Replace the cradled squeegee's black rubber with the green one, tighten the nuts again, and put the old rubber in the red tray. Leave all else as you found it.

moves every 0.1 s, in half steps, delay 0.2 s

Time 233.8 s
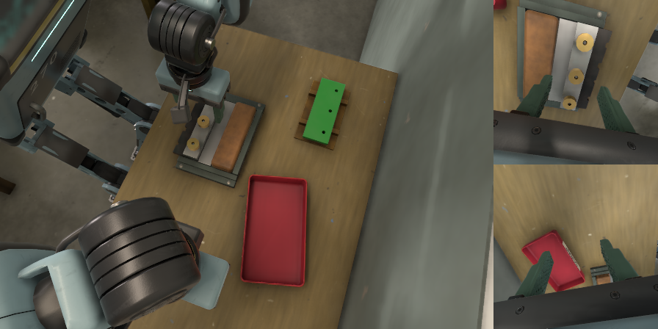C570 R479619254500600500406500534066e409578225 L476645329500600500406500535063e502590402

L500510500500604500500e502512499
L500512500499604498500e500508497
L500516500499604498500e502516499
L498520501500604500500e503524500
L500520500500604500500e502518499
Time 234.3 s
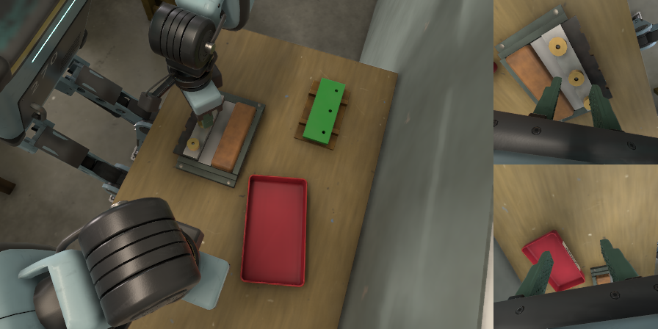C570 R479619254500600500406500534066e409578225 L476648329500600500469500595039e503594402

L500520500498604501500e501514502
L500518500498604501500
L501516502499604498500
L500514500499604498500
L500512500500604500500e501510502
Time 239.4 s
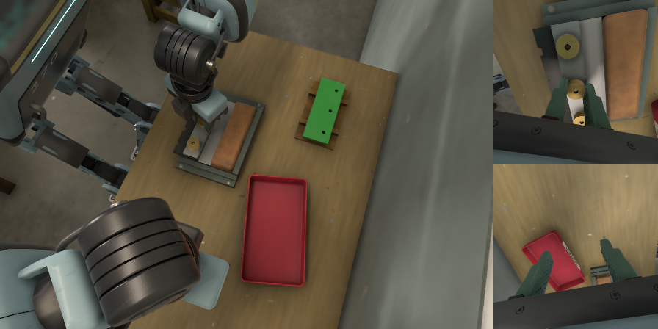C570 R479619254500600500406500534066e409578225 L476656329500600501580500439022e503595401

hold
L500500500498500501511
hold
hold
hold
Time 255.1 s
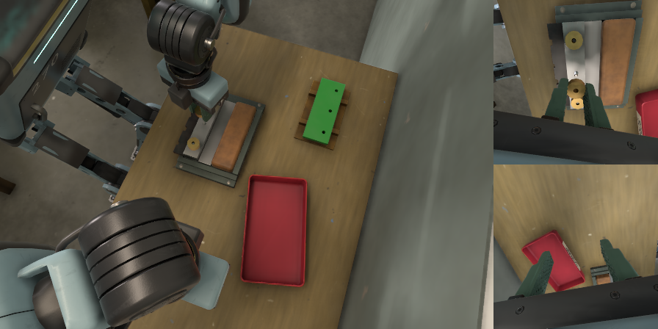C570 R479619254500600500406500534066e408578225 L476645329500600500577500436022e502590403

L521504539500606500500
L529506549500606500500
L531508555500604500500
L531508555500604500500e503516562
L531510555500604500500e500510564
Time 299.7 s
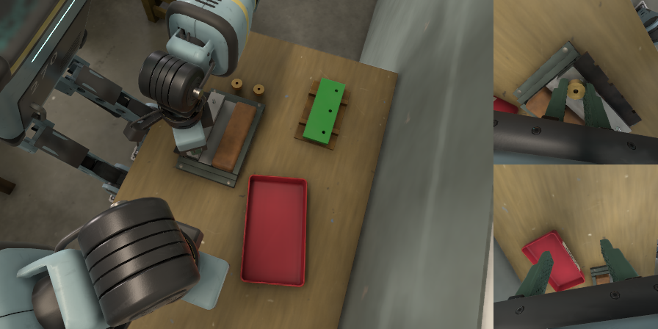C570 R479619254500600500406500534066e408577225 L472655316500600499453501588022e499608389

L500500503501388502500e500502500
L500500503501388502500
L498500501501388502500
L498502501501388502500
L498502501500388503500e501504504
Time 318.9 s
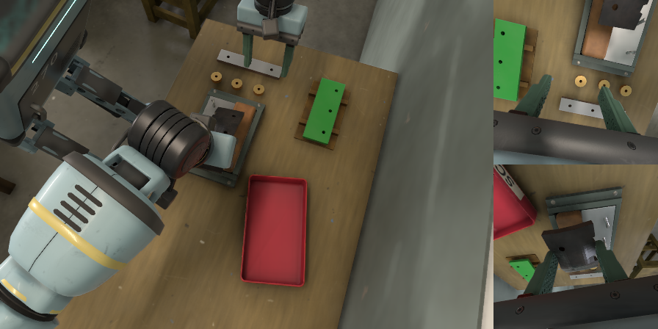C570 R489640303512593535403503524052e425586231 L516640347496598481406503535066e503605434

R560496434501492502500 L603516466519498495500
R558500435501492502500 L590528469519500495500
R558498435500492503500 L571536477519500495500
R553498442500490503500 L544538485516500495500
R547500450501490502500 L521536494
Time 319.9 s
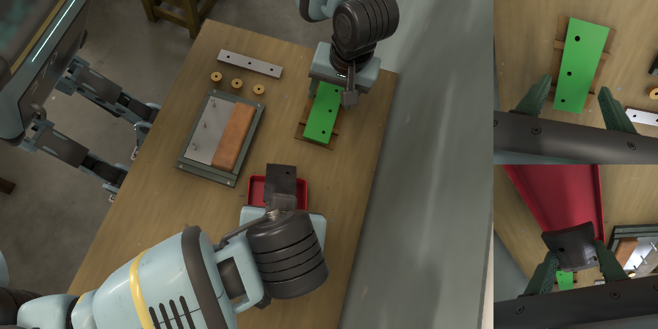C570 R512640278504592538401499513052e434592237 L541651339500600500406500534066e504604407

hold
hold
hold
R498504481 L500506500
R496512463500498500500 L500512500
R493528452 L499522498
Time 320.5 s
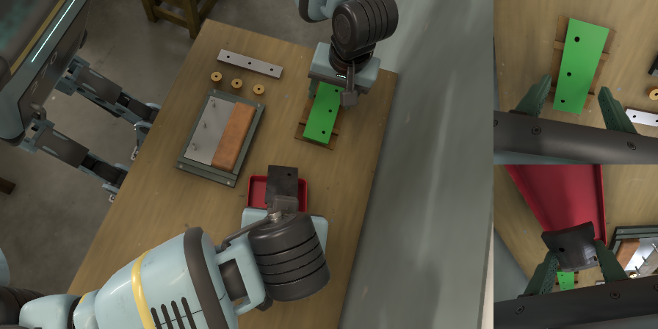C570 R512640276505593537401500513052e434592237 L541651339500600500406500534066e504604407

R493542452 L499528498
R495556465 L499530498
R499566486 L500528500e500506503
R499568496e499524498 L500526500
R498564497 L500520500
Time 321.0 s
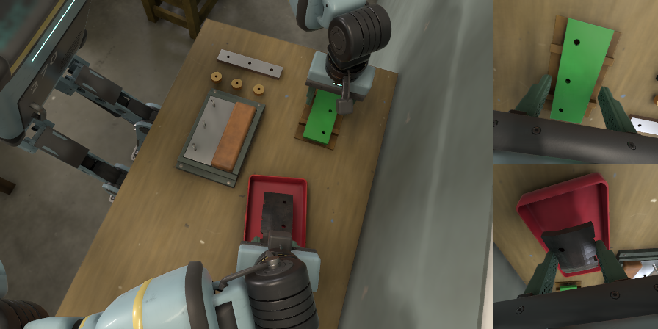C570 R510655267504592538401500512051e431599234 L541659339500600500406500534066e504607407

R499548498 L499514498
R499532498 L500510500
R500514500
R500504500
hold
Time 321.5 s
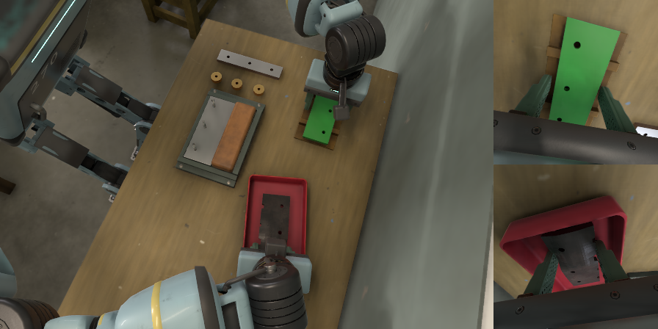C570 R510664266504593538401500512051e431603234 L541662339500600500406500534066e504609407

hold
R500500500500500500511 L500500500500500500488
hold
hold
hold
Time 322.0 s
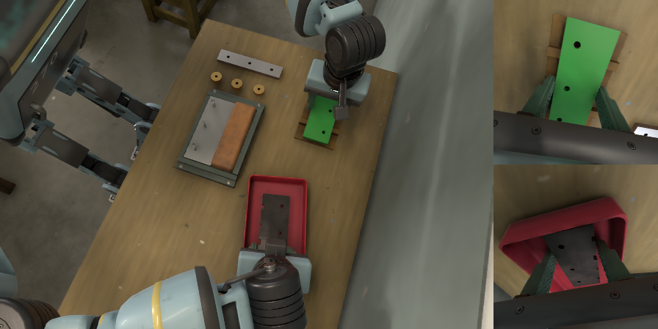C570 R510664266504593538401500512062e431604234 L541662339500600500406500534055e504609407

R500496500 L500498500
R500486500 L500486500
R500472500 L500470500
R500454500 L500460500
R500442500 L500458500
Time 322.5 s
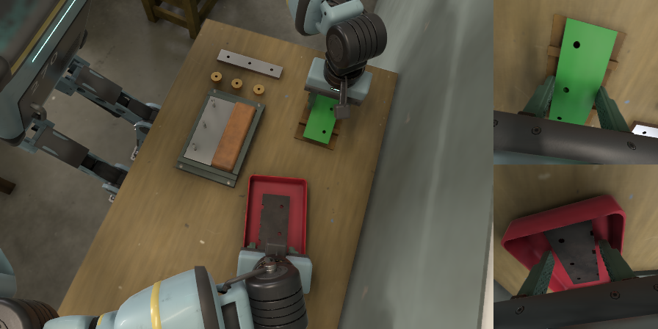C570 R510661266504593538401500512062e431602234 L541659339500600500406500534054e504607407

R500444500 L500464500
R500454500 L500474500
R500466500 L500486500
R500478500
R501490502
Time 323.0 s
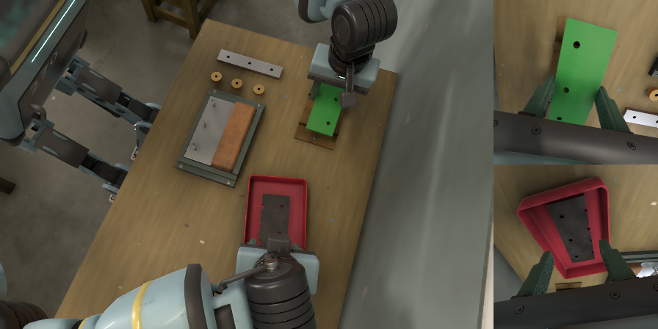C570 R510648266504593538401500512062e431597234 L541651339500600500406500534054e504603407

hold
hold
hold
R498492491491500502500 L494484499
R495482484483500501500 L485470497
R493466478478498502500 L458464492
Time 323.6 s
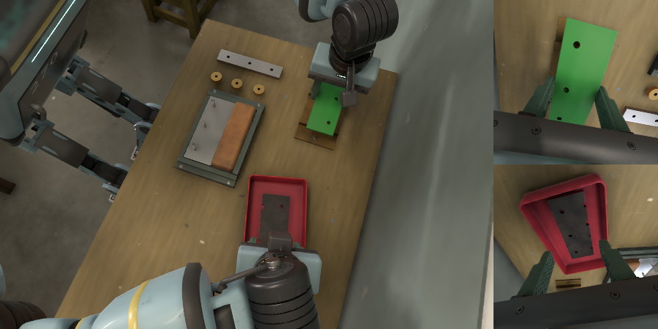C570 R510646265504593535401500512062e431595234 L540650339500600500406500534054e504603407

R490458472480498503500e499460506 L431470491e503496510
R491454469480500503500 L419480488e502490516
R491454469480500503500 L413492487e501492517
R492462473481498502500 L413500487e500500510
R493466478480498501500 L412502486e500502500
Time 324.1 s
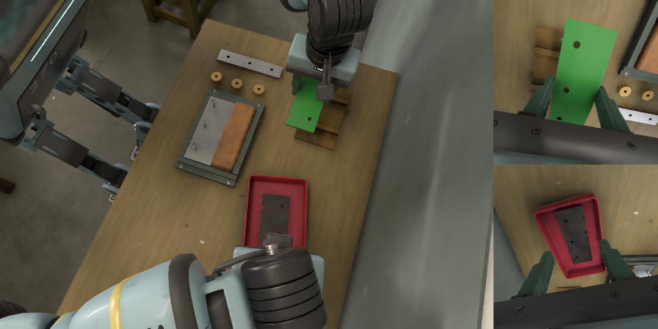C570 R508636258501599517401499511062e431586235 L523643336501600500406501534054e504600411

R493480482478500502500 L413506487500500503500e500506497
R497486487481500502500 L416502488e500504490
R499494493488500502500 L424502489e499502486
L438502490
L455502492
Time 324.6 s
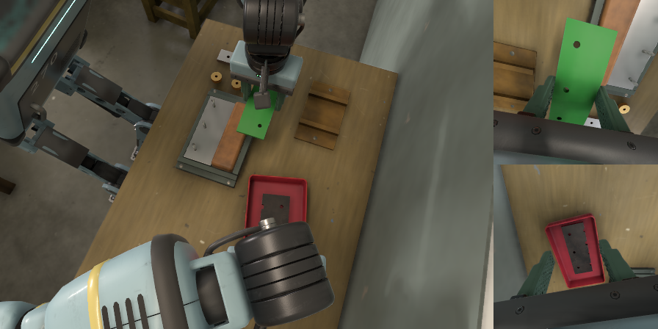C570 R506630254500600501401500510062e431581237 L502644334500600500406500534054e504601410

L473502496
L486500498
hold
L500500500
hold
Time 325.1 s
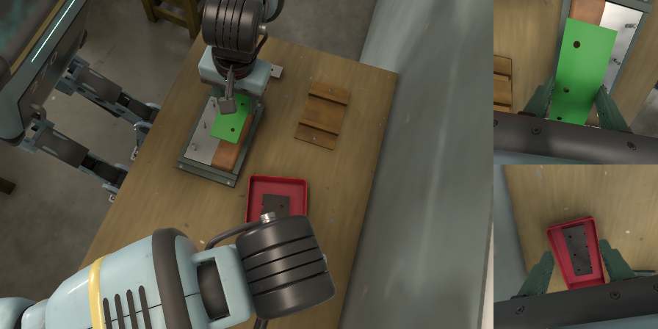C570 R507630254500600500401500510062e431581237 L493644332500600500406500534054e504601408

L497500500
L483500498
L465500495
L440498492
L423498490
L427504492
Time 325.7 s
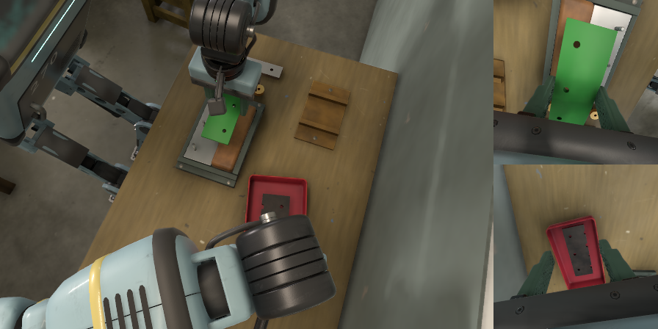C570 R507630254500600500401500510062e431581237 L485644331500600500406500534054e504602406

L444512494e496500475
L469520497
L490522497
L499514498
hold
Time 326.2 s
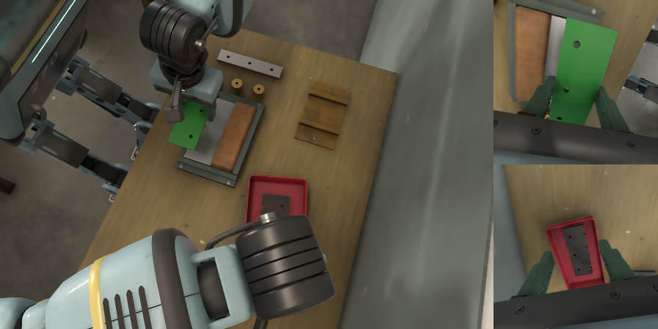C570 R507630254500600500401500510062e431581237 L473648330500600500406500534054e503603401

hold
L501502502
L501506502
L501512502
L500514500
L500514500
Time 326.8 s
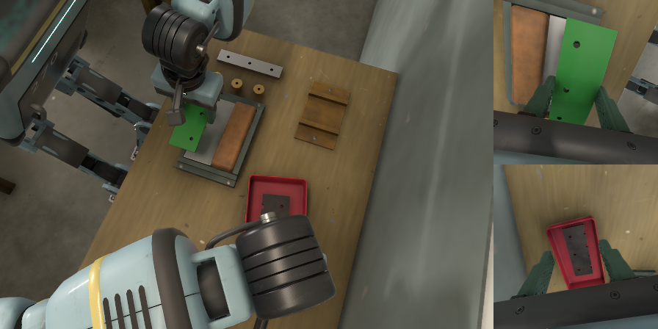C570 R507630254500600500401500510062e431581237 L473650330500600500406500534054e503604401

L500514500
L500516500
L500516500
L500516500
L500516500
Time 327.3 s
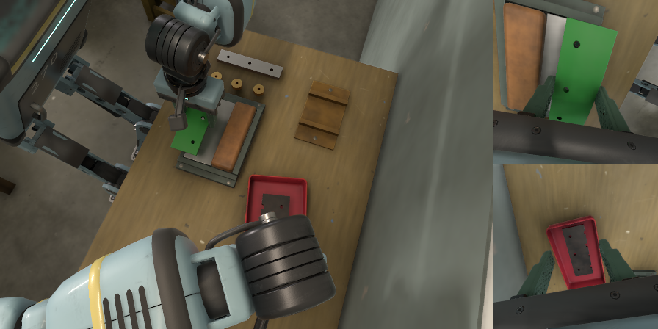C570 R507630254500600500401500510062e431581237 L473654330500600500406500534054e503607401

L500516500
L500516500
L500516500
L500514500
L500512500
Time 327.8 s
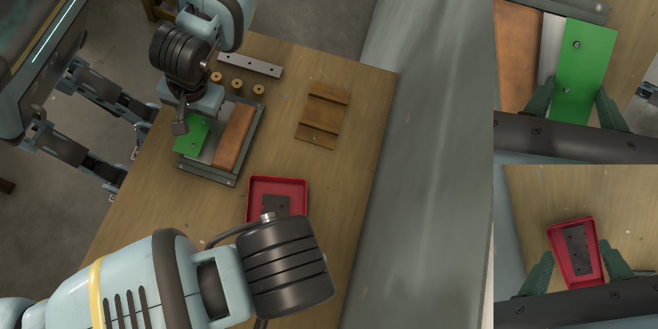C570 R507630254500600500401500510062e431581237 L473659330500600500406500534054e503609401

L500512500
hold
hold
hold
L500500500500500500512
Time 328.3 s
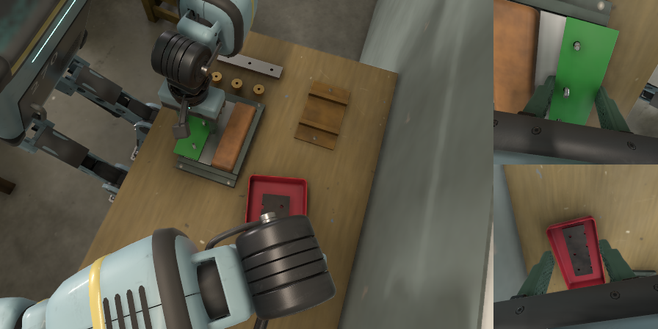C570 R507630254500600500401500510062e431581237 L473661330500600500406500534054e503611402

hold
hold
hold
L500490500
L500474500
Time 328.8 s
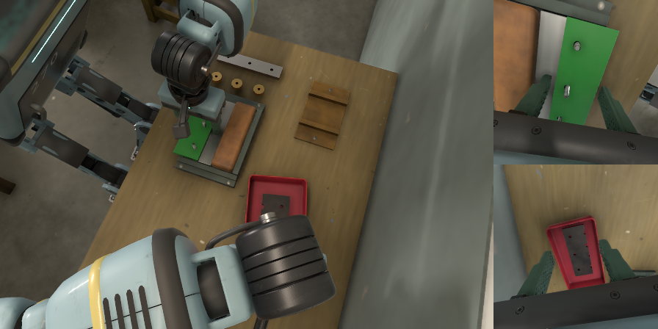C570 R507630254500600500401500510062e431581237 L473661330500600500406500534066e503611402

L503458498
L509448495
L513452494
L512466493e500474497
L509480495
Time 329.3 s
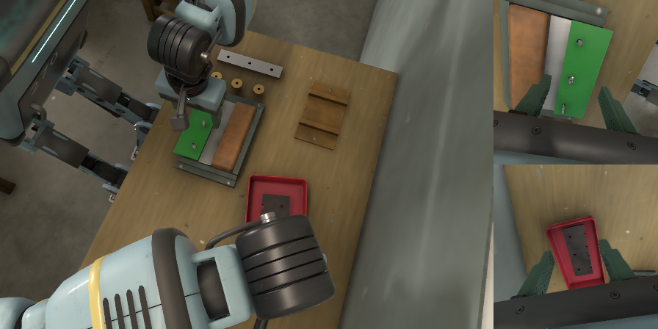C570 R507630254500600500401500510062e431581237 L475650329500600500406500534066e503605401

hold
hold
L500500500
hold
L505500506500484500481
L512500521500456500500
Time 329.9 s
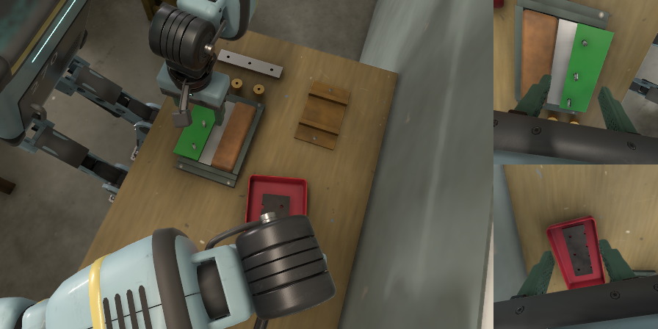C570 R507630254500600500401500510062e431581237 L476648329500600500406500534066e503603401

L524500542500438500500
L536500564501432502500
L544500580501430502500
L545500585500432500500e501496597
L547500585502432499500e495494596
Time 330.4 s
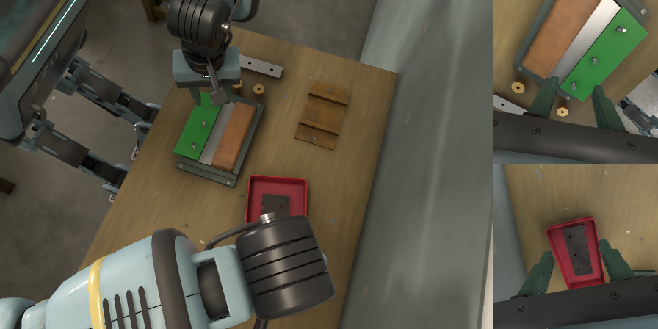C570 R507630254500600500401500510062e431581237 L485648344500600500403500474047e505604416

L547500585502432499500e488494594
L546506583501432502500
L544512580501430502500
L535522567502432499500
L526534548502432499500
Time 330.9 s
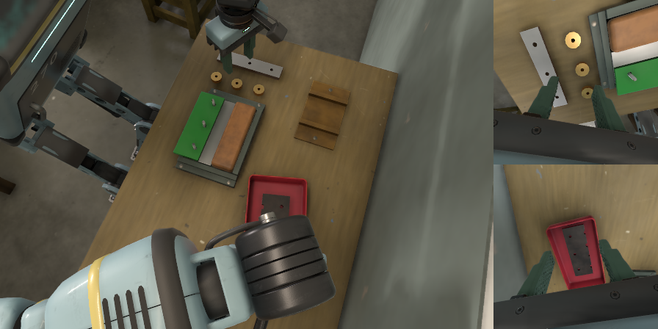C570 R507630254500600500401500510062e431581237 L496649365499600500434499425047e501604441

L514538527500448500500
R500500500 L506530511500476500500
L501520502
hold
L499502498500500500500
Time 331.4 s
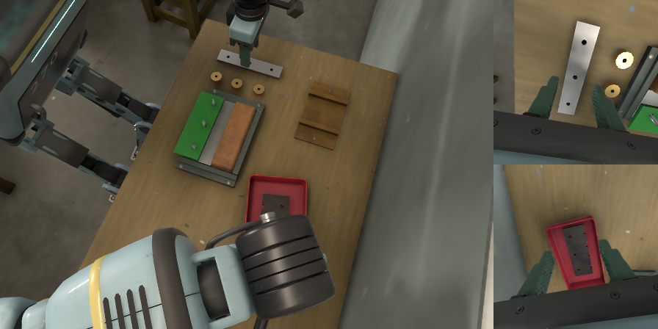C570 R507630254500600500401500510062e431581237 L500657372500600500466500406047e498608449

hold
hold
L500510500
L501522502
L501532502
L501532502e498508501
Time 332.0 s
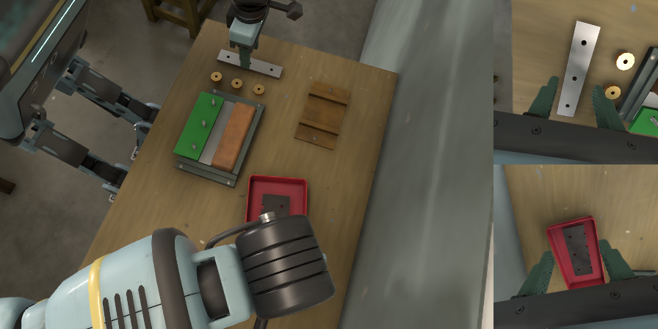C570 R506630254500600500401500510062e431581237 L500659371500600500466500406047e498609449

L500528500
L500518500
hold
L500502500
hold
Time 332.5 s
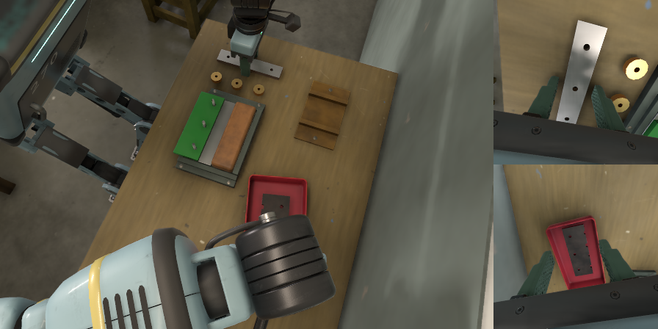C570 R507630254500600500401500510062e431581237 L500665372500600500466500406047e498611449

hold
L500500500500500500460
L500500500500500500460
L500500500500500500460
L500500500500500500469
hold
